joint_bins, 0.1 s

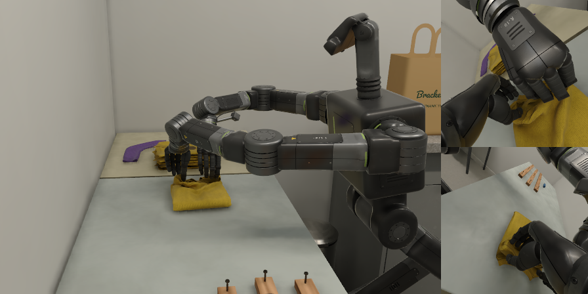R joints 92 60 -84 101 117 -68 -56, 460 -207 51, 0 1 -100, -3 100 1, 24, tips 15 27 125, 21 66 126, 4 66 125, -13 67 122, -28 69 109. L joints 94 -11 -83 42 104 -61 -39, 563 -198 51, 0 -1 -100, -7 100 -1, 26, tips 15 -26 124, 21 -67 125, 4 -68 125, -12 -68 122, -28 -70 109. Torso joints 190. Base. Camera 607 1147 587, -12 -94 -31, -99 12 1

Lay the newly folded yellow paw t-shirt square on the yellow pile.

128 129 129 128 129 127 127 78 128 127 128 128 129 128 128 129 128 128 129 128 128 129 128 128 125 129 124 128 127 127 86 128 129 128 128 127 128 128 127 128 128 128 128 128 128 128 128 128 128 128
